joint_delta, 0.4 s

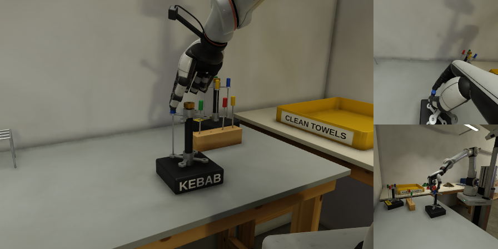R joints -24 3 116 -8 23 34, 595 291 227, 1 40 -92, 100 -9 -2, 8, tips 21 44 177, 22 84 179, 9 64 89, -14 61 80, -31 59 72. Torso joints 483. Camera -236 371 417, 95 -13 -30, -14 -99 1

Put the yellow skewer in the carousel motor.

R560495443551574381517t500490500i499514499m500499511r500497511l501497508
